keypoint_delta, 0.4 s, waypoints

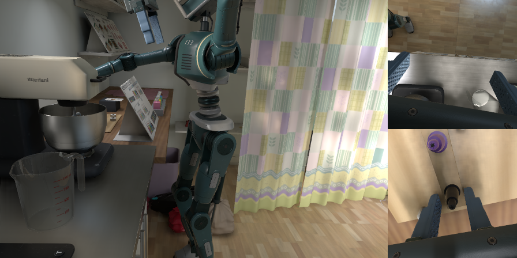R -590 423 1415, 0 100 0, 100 0 5, 32. L -103 -5 769, 32 95 -3, -8 0 -100, 110. Base. Camera 1321, 1 30 96, 100 -5 0

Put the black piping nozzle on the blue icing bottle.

R501510500498500499498500499 L500500500 B500500500
